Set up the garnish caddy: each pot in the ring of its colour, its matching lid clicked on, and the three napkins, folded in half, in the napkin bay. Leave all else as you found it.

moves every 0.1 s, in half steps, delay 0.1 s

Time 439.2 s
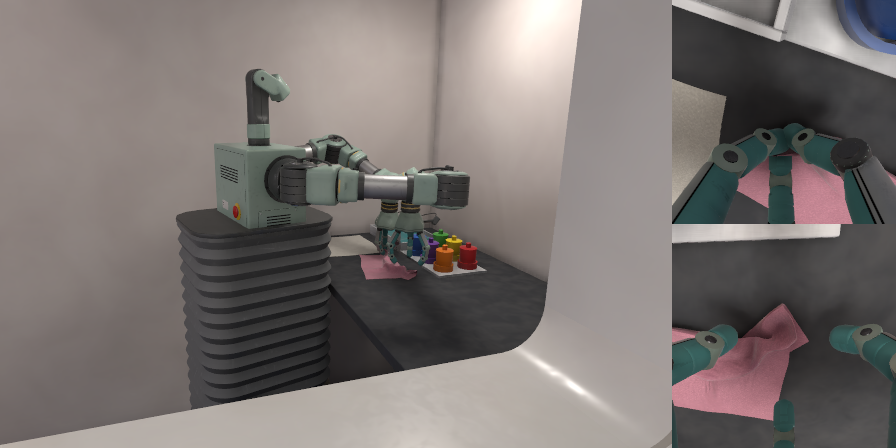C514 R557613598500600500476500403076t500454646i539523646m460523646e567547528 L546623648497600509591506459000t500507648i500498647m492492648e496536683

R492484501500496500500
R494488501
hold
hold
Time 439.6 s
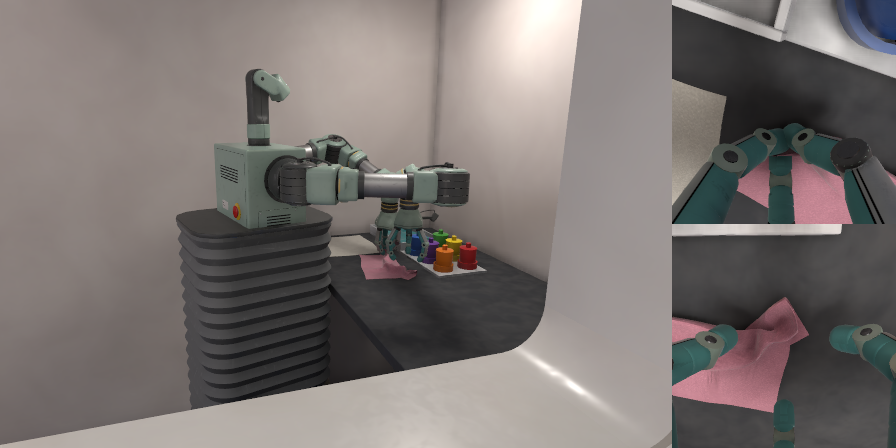C514 R556611598500600500478500402076t500454646i539523646m460523646e567545529 L546623648497600509591506459000t500507648i500498647m492492648e496536683

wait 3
R496498499500504500500t500505500i496497500m504498500
R496500499498508498500
R494502499498514498500t500505500m504498500
R492504499496520499500t500505500i496498500m504498500
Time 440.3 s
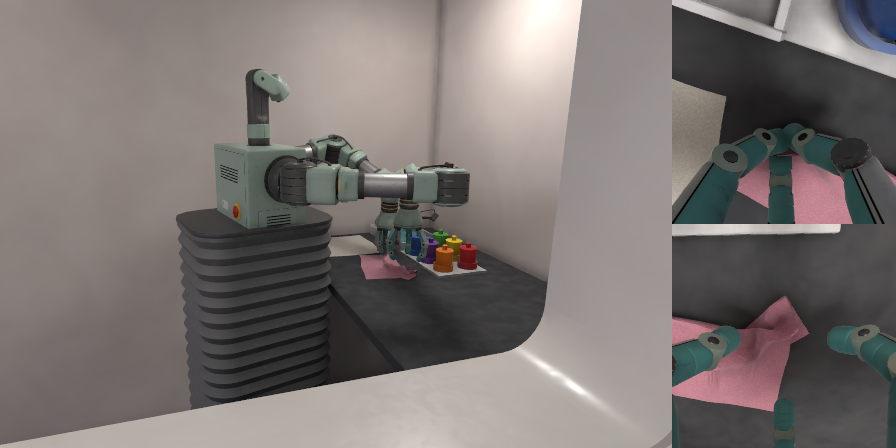C514 R556611598500600500477500403070t500457646i537521646m463522646e567545529 L546623648497600509591506459000t500507648i500498647m492492648e496536683

R490506498496528499500t500501500i499500500m501499500
R490508498494534499500t500506499i492496499m508495499
R489510496493536497500t500502500i498499500m503498500
R489510496493538497500t500507499i492495498m508495498
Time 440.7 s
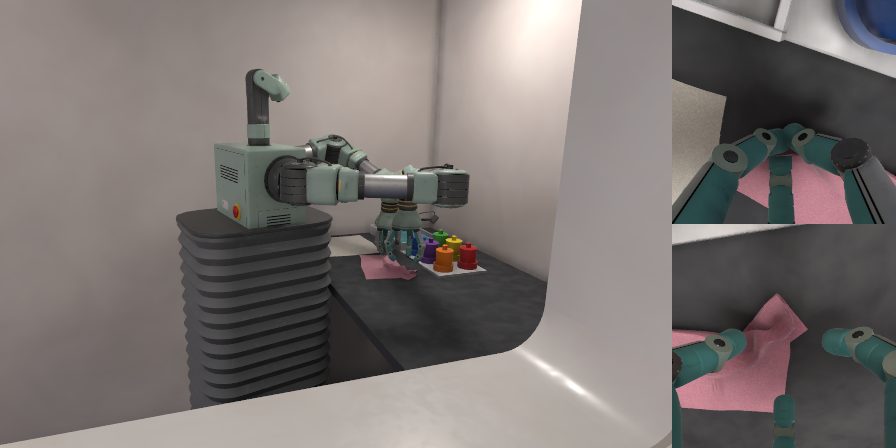C514 R555612597501600497463498407062t500461646i534520646m466520646e567546530 L546623648497600509591506459000t500507648i500498647m492492648e496536683

R489508496493538497500t500500501i501500501m499501501
R490508498493538495500
R488508498493538495500i503502501m497502501
R488510498493536495500
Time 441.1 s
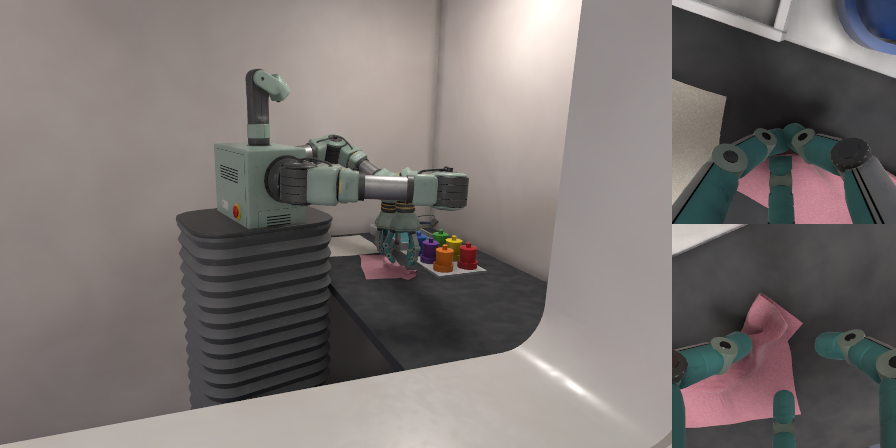C514 R554614596501600493444495417055t500464647i531518646m469518647e567548532 L546623648497600509591506459000t500507648i500498647m492492648e496536683

R489510496493536495500
R489514496495534495500
R492518497495526497500
R494524499498516498500
